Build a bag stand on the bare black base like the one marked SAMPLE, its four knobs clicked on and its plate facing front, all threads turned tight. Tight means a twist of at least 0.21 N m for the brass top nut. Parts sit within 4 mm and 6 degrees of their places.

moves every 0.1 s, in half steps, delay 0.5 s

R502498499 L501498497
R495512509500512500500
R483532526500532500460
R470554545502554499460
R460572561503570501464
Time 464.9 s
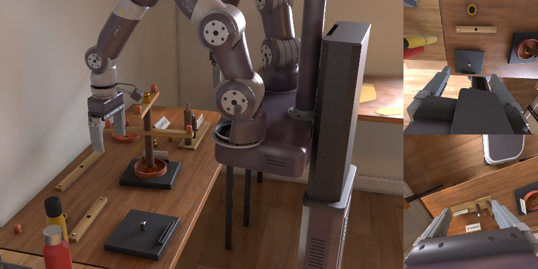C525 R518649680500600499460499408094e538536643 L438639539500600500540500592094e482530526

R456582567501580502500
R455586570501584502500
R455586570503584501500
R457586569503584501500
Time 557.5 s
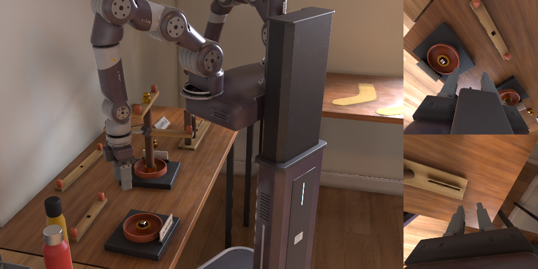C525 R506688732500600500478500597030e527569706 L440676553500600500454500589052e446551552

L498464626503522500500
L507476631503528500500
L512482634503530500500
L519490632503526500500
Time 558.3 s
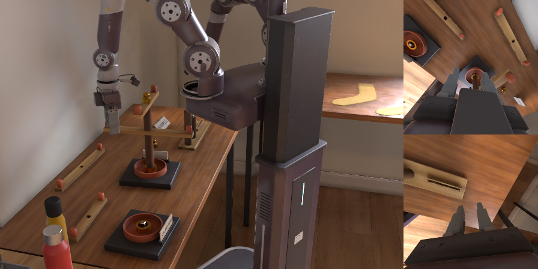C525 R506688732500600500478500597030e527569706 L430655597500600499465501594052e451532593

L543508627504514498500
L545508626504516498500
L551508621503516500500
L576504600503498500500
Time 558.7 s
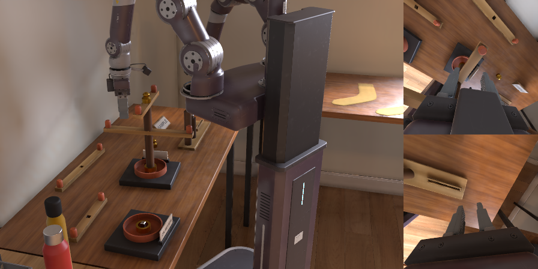C525 R506688732500600500478500597030e527569706 L435654624500600499480501598052e456531611

L601500577503476500500
L618498558504456498500
L624500549504446498500
L618504541501454499500
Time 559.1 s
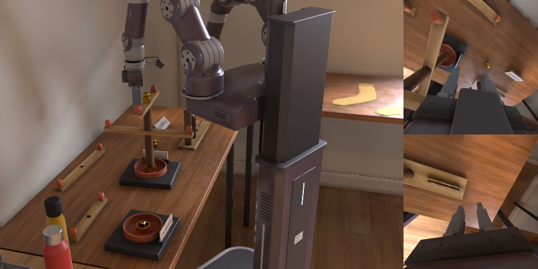C525 R506688733500600500478500597030e527569706 L444656650499600499491501600052e463535627

L603508533500468497500
L579514524501480499500
L553516516501486499500
L529510507
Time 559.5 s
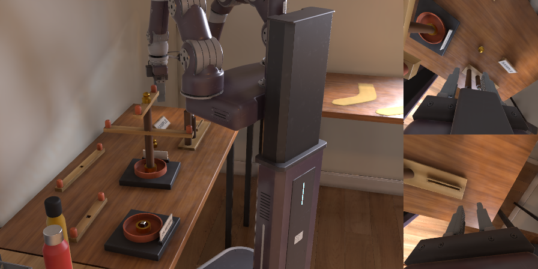C525 R506688733500600500478500597030e527569706 L464656665499600500471500596052e475536637

hold
hold
L500498497501500499500
hold
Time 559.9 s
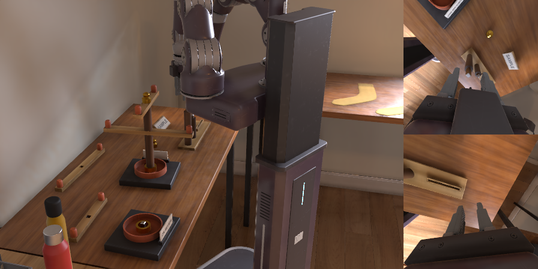C525 R506689733500600500478500597030e527569706 L483658671499600499451500587052e488537643

hold
hold
hold
L498500496
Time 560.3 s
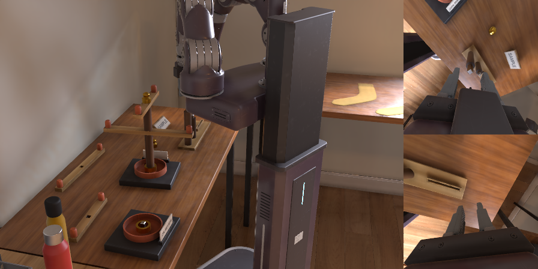C525 R506689733500600500478500597030e527569706 L485659672499600500450500586052e490538645

hold
hold
L500498497
hold
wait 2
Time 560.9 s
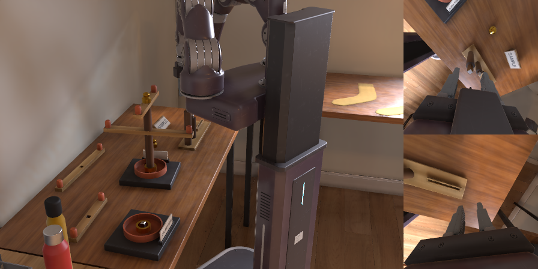C525 R506689733500600500478500597030e527569706 L485659672500600500450500586052e490538645

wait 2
L504532498
L506566500500502500500
L503582500
L503580500
L501560499
L501540496
L500520497
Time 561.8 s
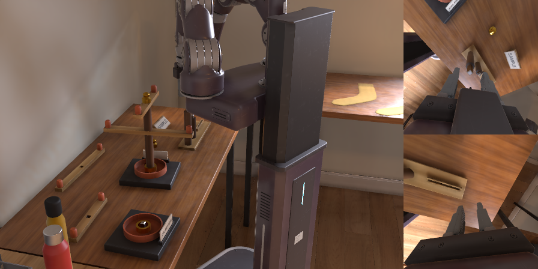C525 R506688733500600500478500597030e527569706 L485662672500600500450500586052e489540646

L500510497
hold
hold
hold
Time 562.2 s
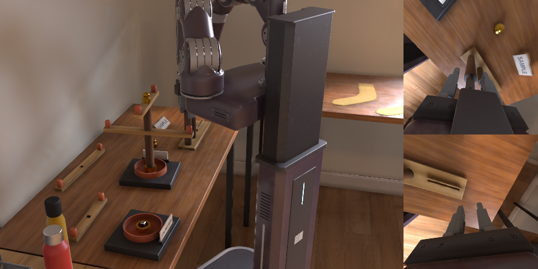C525 R506689733500600500478500597030e527569706 L486678672500600499450501587052e488553656

L501500499500500500460
L501500499500500500460
L500498497500500500462
L500498497
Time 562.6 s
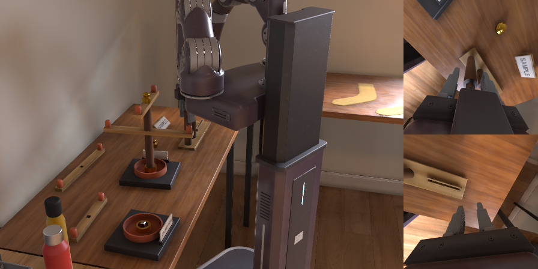C525 R506688733500600500478500597030e527569706 L486681672500600500450500587052e488555657

hold
hold
hold
hold
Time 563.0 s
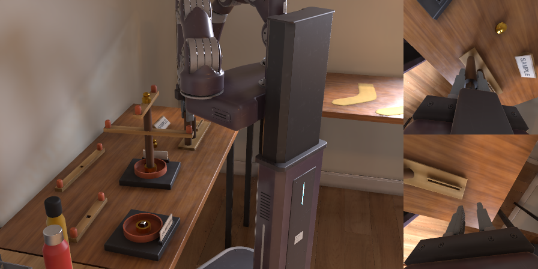C525 R506688733500600500478500597030e527569706 L486681672500600500450500587027e488555657

L500478497
L498454496
L490418490501494501500
L474394481500484500500
L448392465500470500500
L426406448499458499500
L413416441500450500500
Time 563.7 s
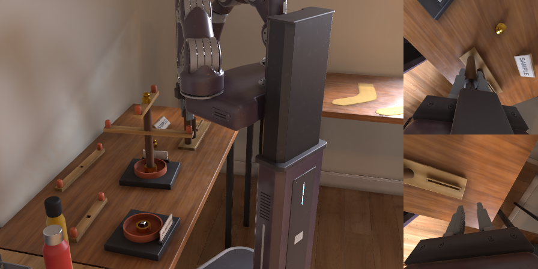C525 R506689733500600500478500597030e527569706 L486678672500600500450500587027e488554657

L408418440499448501500
L408418440499446501500
L408420440499448501500
L412428433499456501500
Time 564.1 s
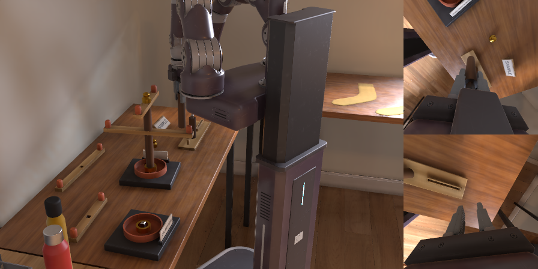C525 R506688733500600500478500597030e527569706 L478658667500600501438499578027e486538644

L419440420499470501500
L434464398499500501500
L450484380497524503500
L461498369496536502500
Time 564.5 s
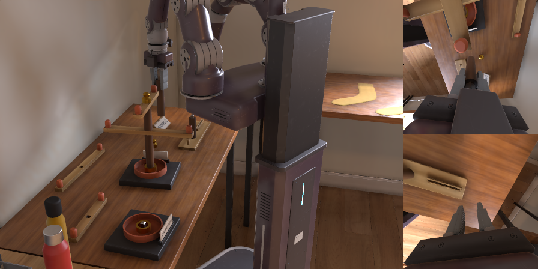C525 R506688733500600500478500597030e527569706 L460642656501600501414500551027e479527625

L468504367496536502500
L475512365497530500500
L483518365497522500500
L489522367497516500500
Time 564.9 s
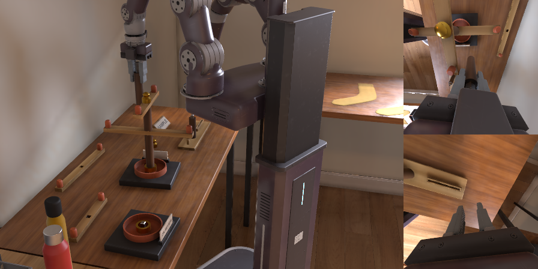C525 R506689733500600500478500597030e527569706 L444632638500600502408500540027e478521610

L498526367496514502500
L512538372496516502500
L526548374497516500500
L536556381497518500500
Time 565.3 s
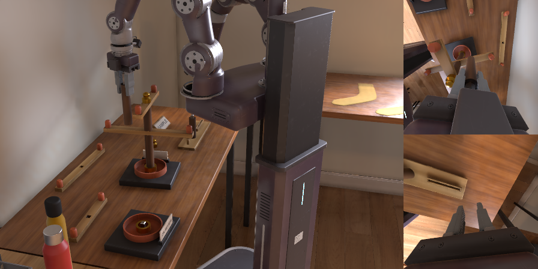C525 R506688732500600500478500597030e527569706 L438633611500600502420499560027e477519599

L541558382497520500500
L545558384497520500500
L545558384497520500500
L545558384497520500500
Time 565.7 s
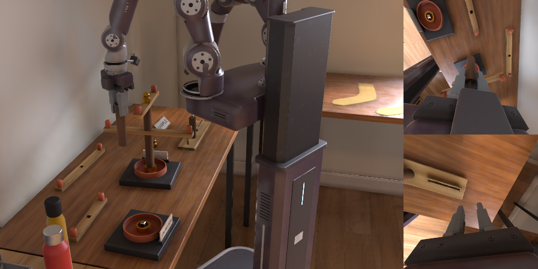C525 R506688732500600500478500597030e527569706 L438640585500600501427499568027e472521589

L545556386497520500500
L544552394497520500500
L540548406497518500500
L530540432499514499500
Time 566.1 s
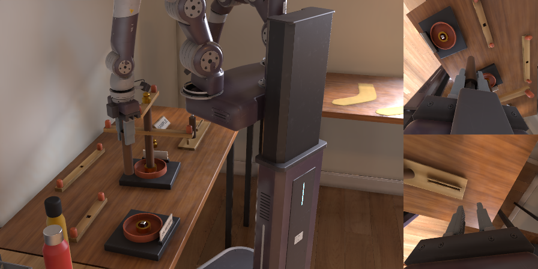C525 R506688732500600500478500597030e527569707 L446652561500600502437499578027e464527573

L520532458499510499500
L511518480
L504506493
hold
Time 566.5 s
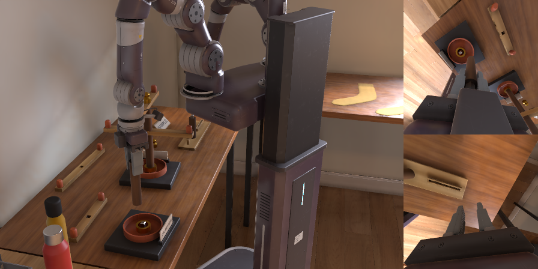C525 R506688732500600500478500597030e527570707 L454664539500600501448499586027e464537552

L503498500
hold
hold
hold
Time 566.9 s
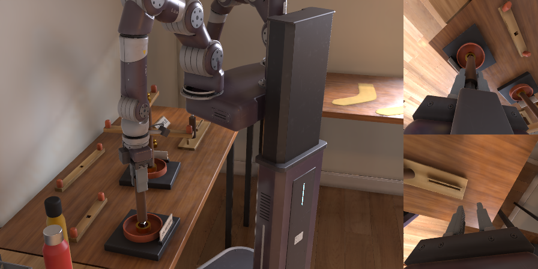C525 R506688732500600500478500597030e527569707 L457669531500600501453499589027e466544543

hold
hold
hold
L503498503
hold
L503496503
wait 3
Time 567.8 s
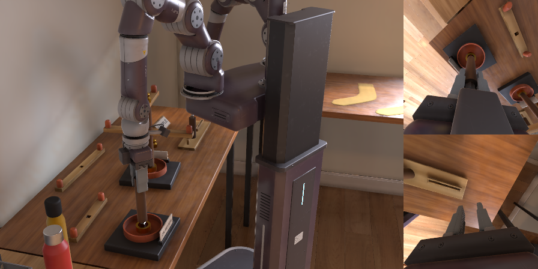C525 R506688732500600500478500597030e527569707 L457669531500600501453500589027e466544543

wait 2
L503500500
L503506500
L501508499
L501506499
L501506501499500501500
L501506501
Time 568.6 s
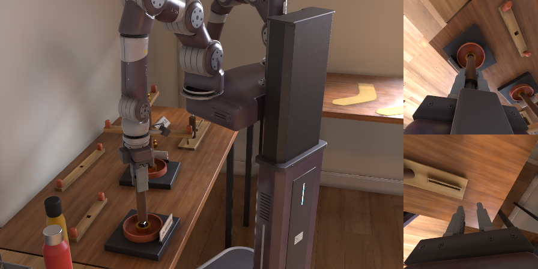C525 R506688732500600500478500597030e527569707 L457669531500600501453500589027e466544543

L501506501
L503508500
L503508500
L500508500
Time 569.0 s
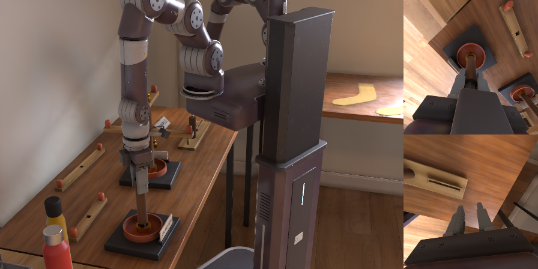C525 R506688732500600500478500597030e527569707 L457671531500600501453499589027e465545542

L500510500
L501510501
L503508500
L501508501
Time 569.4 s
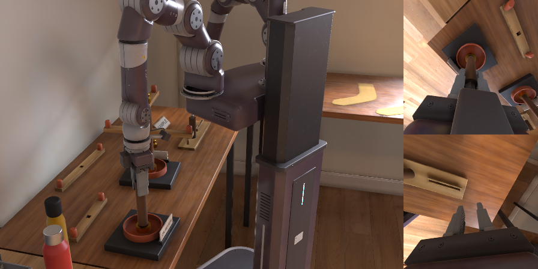C525 R506688732500600500478500597030e527569707 L457673531500600500454500589027e465547541

L501508501
L501506501
L503504500
hold
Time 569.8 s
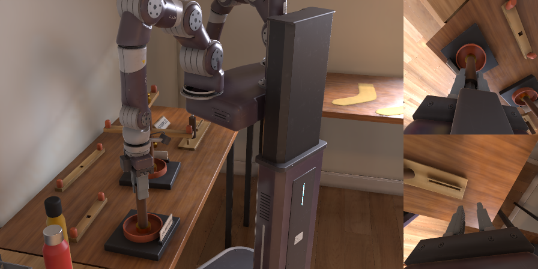C525 R506688732500600500478500597030e527569707 L457675531500600500453500588027e464549540

hold
hold
L501500501500500500511
hold
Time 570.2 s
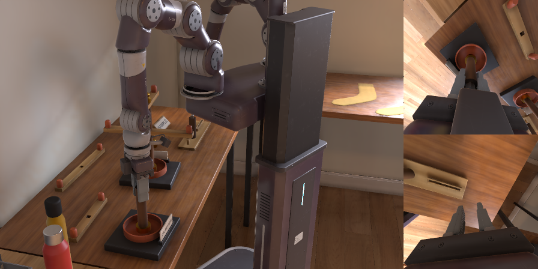C525 R506688732500600500478500597030e527569707 L457677531500600500453500588027e463551539

hold
hold
hold
hold
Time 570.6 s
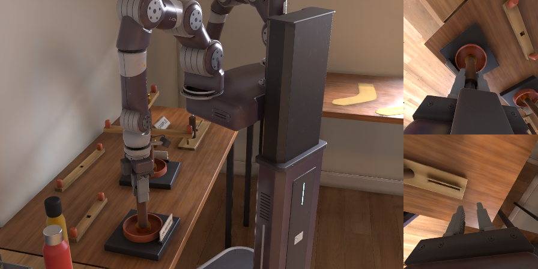C525 R506688732500600500478500597030e527570707 L457677531500600500454500589027e464551539

L503478500
L501456499
L501432499
L501414501500500500514
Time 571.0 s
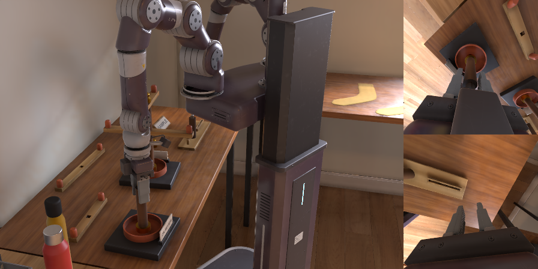C525 R506688732500600500478500597030e527569707 L457678531500600500454500589038e463551539

L502390507
L498384517501504499500
L485444549501508499500
L466516581
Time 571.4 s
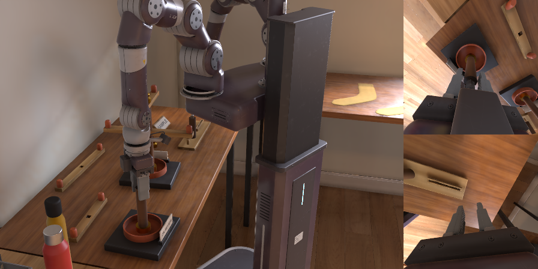C525 R506688732500600500478500597030e527569706 L457673531500600500453500589038e465547541

L443554594503476500500
L420556592501444501500
L412552590501422501500
L410552591501416501500
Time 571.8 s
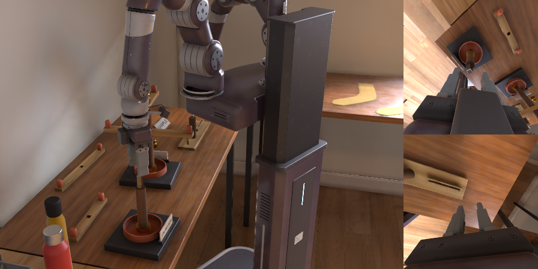C525 R506688732500600500478500597030e527569706 L457653533500600500454500589052e473531554

L409550593501414501500
L410550594501420501500
L415552598500438503500
L423552604500460503500
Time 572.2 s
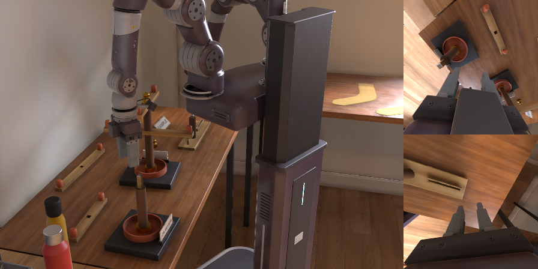C525 R506688732500600500478500597030e527569706 L446659550500600500441500580052e461535561

L431552610
L437552613503500503500
L441554614503508503500
L441554614503510503500
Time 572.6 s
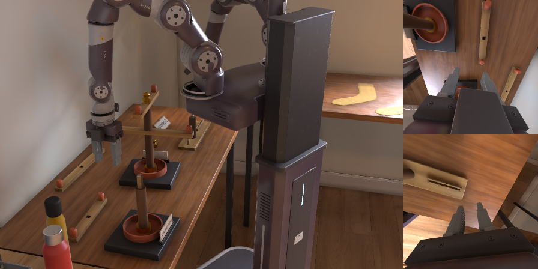C525 R506688732500600500478500597030e527569706 L427670568501600500406501534052e443545573

L441552614503510503500
L441552614501510501500
L445548604501510501500
L453544592503510503500
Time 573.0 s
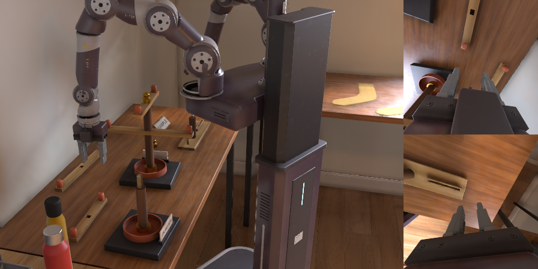C525 R506688732500600500478500597030e527569706 L412681590501600499402501518052e432557590

L467536568503508503500
L479530543
L492516520501502501500
L499506507
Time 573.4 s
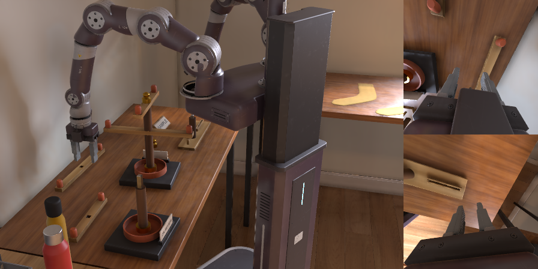C525 R506688732500600500478500597030e527569706 L399692613501600499403501524052e427571607

L501500501
hold
hold
hold
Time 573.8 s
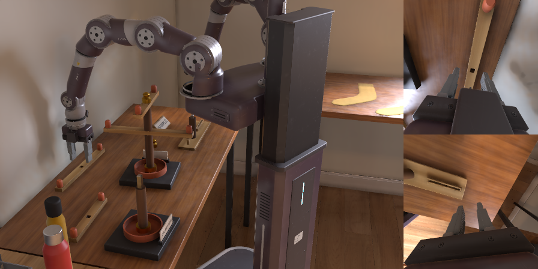C525 R506688732500600500478500597030e527569706 L392700627500600499404501529052e426583615

hold
hold
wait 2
L501496499
hold
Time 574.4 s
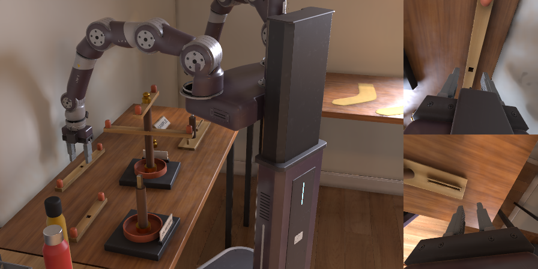C525 R506688732500600500478500597030e527569706 L391701628500600500405500530052e425584616

L501498499
hold
L501498499
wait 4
L501512499
L501526499
L501534499
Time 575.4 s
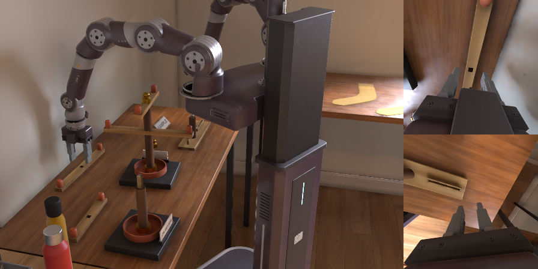C525 R506688732500600500478500597030e527569706 L391701628500600500405500530052e425584616

L501532499
L501522499
L501512499
L503506500
L503502500
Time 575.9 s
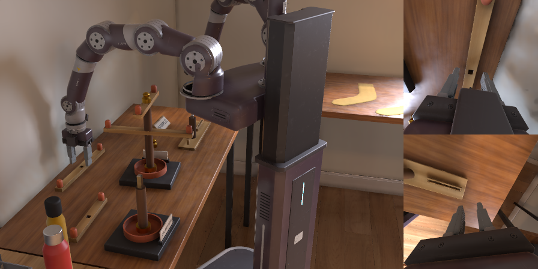C525 R506688732500600500478500597030e527569706 L391705628500600500405500530052e425587616

L501500499
L501498499500500500460
L501498499500500500460
L501498501500500500460
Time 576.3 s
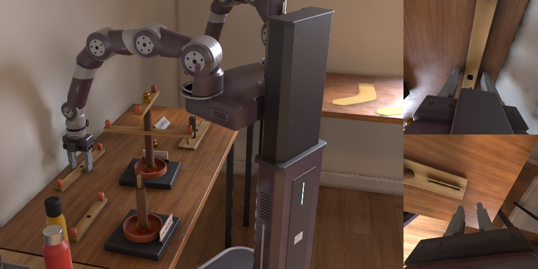C525 R506688732500600500478500597030e527569706 L391710628500600500405500530052e425592616

L503498500500500500490
L503498500500500500490
L501498499500500500490
hold
